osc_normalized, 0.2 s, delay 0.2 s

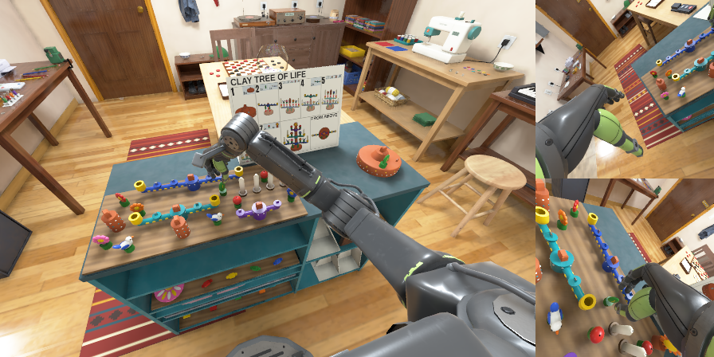R 575 -21 87, 1 -1 -100, 86 50 0, 26, tips 15 26 125, 24 67 126, 6 67 125, -10 40 66, -21 39 60. L 377 399 265, 1 0 -100, -100 0 -1, 96, tips 15 12 123, 21 -106 124, 4 -106 125, -13 -107 122, -28 -104 102. Base. Camera 99 -22 535, 67 -21 -71, -30 -95 0

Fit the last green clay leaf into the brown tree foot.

[-0.002, -0.004, -0.109, -0.002, -0.004, 0.018, 0.54, 0.000, 0.000, 0.000, 0.000, 0.000, 0.000, 0.000, 0.000, 0.000, 0.000, 0.000, 0.000, 0.000, 0.000, 0.000, 0.000, 0.000, 0.000, 0.000, 0.000, 0.000, -1.00, 0.000, 0.000, 0.000, 0.000, 0.000, 0.000, 0.000, 0.000, 0.000, 0.000, 0.000, 0.000, 0.000, 0.000, 0.000, 0.000, 0.000, 0.000]
